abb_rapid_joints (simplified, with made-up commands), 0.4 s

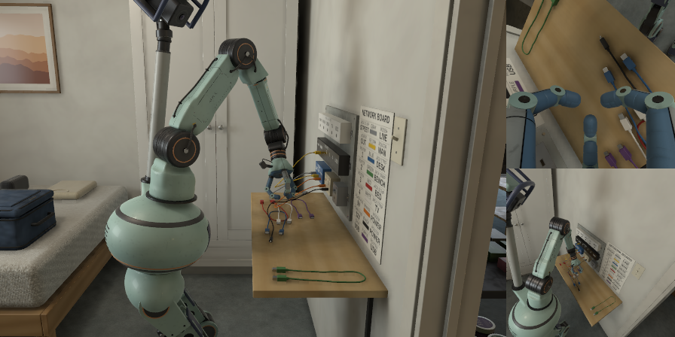R joints -20 25 122 -44 51 -31, 357 -1 925, -5 -56 -83, 4 83 -56, 28, tips 0 -22 133, 19 11 133, -20 11 133. Torso joints 285. Base. Camera -144 -1226 1344, 29 93 -23, 96 -30 1
MoveAbsJ [-19.7,25.4,122.1,-44.3,51.3,-30.6], v10, fine, tool0;
g_MoveTo 28.4;
Set_thumb [0.0,-22.3,132.7];
Set_index [18.9,11.3,132.6];
Set_middle [-19.6,10.7,132.6];
Set_torso [285.2];
Set_base [0.0,0.0,0.0];

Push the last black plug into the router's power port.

MoveAbsJ [-12.0,32.9,127.1,-45.7,42.9,-14.5], v300, fine, tool0;
g_MoveTo 28.7;
Set_thumb [0.0,-22.2,132.7];
Set_index [18.8,11.2,132.6];
Set_middle [-19.4,11.1,132.7];
Set_base [0.1,0.0,0.0];
